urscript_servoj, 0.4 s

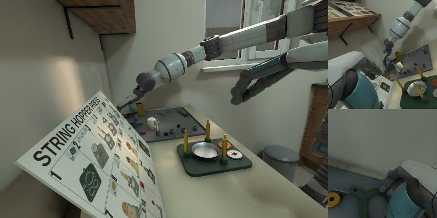R joints 98 41 -104 62 67 -36 50, 943 -359 34, 3 9 -100, 98 -18 1, 66, tips 20 15 153, 34 101 155, 9 103 155. L joints -21 110 16 133 44 2 40, 536 192 234, 26 -36 -90, -51 73 -45, 119, tips 21 14 152, 30 -130 154, 6 -130 154. Torso joints 518. Base. Camera 742 435 344, -1 -95 -30, -100 4 -7
servoj([1.7111, 0.7077, -1.8161, 1.0771, 1.1731, -0.6348, 0.8717]) # right
rq_move(113) # right
set_thumb([0.020, 0.015, 0.153]) # right
set_index([0.034, 0.101, 0.155]) # right
set_middle([0.009, 0.103, 0.155]) # right
servoj([-0.3642, 1.9179, 0.2720, 2.3163, 0.7687, 0.0394, 0.7018]) # left
rq_move(0) # left
set_thumb([0.021, 0.014, 0.152]) # left
set_index([0.030, -0.130, 0.154]) # left
set_middle([0.006, -0.130, 0.154]) # left
set_torso([0.518])
set_base([0.000, 0.000, 0.0000])

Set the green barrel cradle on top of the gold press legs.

servoj([1.7231, 0.7178, -1.8106, 1.0956, 1.1744, -0.6486, 0.8659]) # right
rq_move(146) # right
set_thumb([0.023, 0.046, 0.148]) # right
set_index([0.033, 0.086, 0.153]) # right
set_middle([0.008, 0.087, 0.151]) # right
servoj([-0.3611, 1.9169, 0.2696, 2.3177, 0.7683, 0.0389, 0.7016]) # left
set_thumb([0.021, 0.013, 0.152]) # left
set_base([0.000, 0.000, 0.0001])
